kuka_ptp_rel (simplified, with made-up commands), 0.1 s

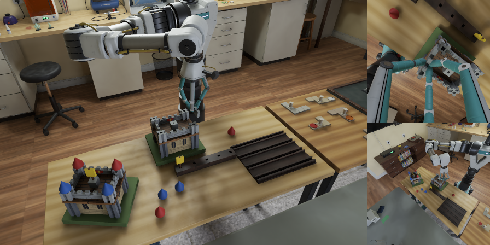R joints 111 65 -97 112 -77 97 -38, 412 -254 178, -9 3 -100, -7 -100 -2, 3, tips 0 -13 199, 4 4 199, -4 4 199. Torso joints 275. Base. Camera 1082 -665 720, -69 38 -61, 51 86 -4

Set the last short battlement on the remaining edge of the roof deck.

PTP_REL {A1 -0.52, A2 0.39, A3 -0.18, A4 0.27, A5 -0.39, A6 -0.41, A7 0.83}
GRIP(0.0)
